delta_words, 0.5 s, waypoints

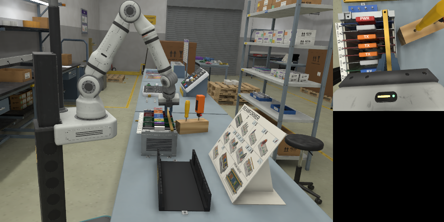R 30 407 1496, 3 91 42, 100 -6 6, 13. Base. Camera 549, 1 26 97, 100 -5 0

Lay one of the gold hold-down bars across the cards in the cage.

R down 2 tipaway 0 open 11 B501500500
